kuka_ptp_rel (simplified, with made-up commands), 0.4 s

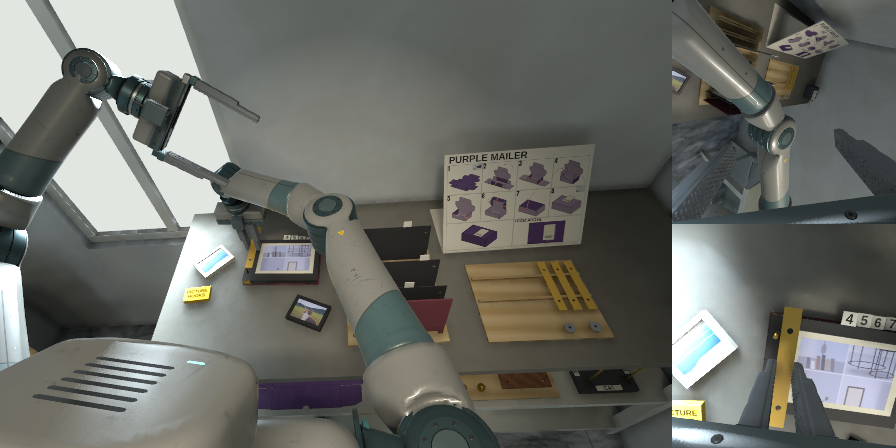R joints 85 -6 -96 44 90 -82 60, 734 77 78, 0 0 -100, -16 -99 0, 20. L joints 96 29 -63 81 134 -81 -104, 597 -1 514, -24 -80 -54, 35 -59 72, 126. Torso joints 733. Base. Camera 19 -142 907, 67 -3 -74, -12 -99 -6

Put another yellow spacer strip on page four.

R: PTP_REL {A1 -0.81, A2 -1.08, A3 0.06, A4 -1.00, A5 -0.62, A6 0.38, A7 0.17}
R: GRIP(0.0)
